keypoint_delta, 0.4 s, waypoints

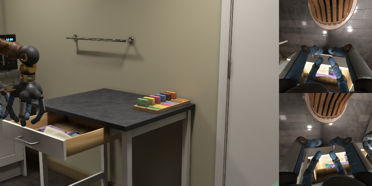R -489 427 1531, -16 98 13, -6 -14 99, 46, tips 0 -33 178, 33 0 179, 0 33 179, -33 0 179. L -661 452 1670, 16 98 -10, -98 15 -9, 34, tips 0 28 177, 25 0 176, 0 -26 176, -25 0 176. Base. Camera 1327, 0 20 98, 100 0 0

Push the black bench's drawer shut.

R500500500500499505500501496t500501500i501500500m500500500r501500500 L512532484513501531501499530t500496502i496500502m500503502r503500502 B500500500
